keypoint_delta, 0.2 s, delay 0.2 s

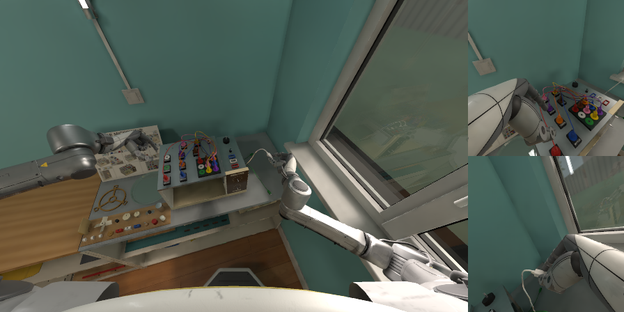R 174 538 463, -52 48 71, 76 -13 64, 0, tips 17 40 134, 17 62 135, 7 49 68, -11 47 60. L -322 457 416, 47 88 3, -2 4 -100, 22, tips 14 -24 134, 16 -78 135, 7 -47 80, -11 -43 72. Base. Head 0 49. Camera 1636, 0 75 66, 100 0 0

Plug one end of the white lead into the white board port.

R485454576487487498492484505t500509497i502491497m500500499r500499500 L569489546495500483504500492t500500500i500500500m500500500r500500500 B500500500 E499500
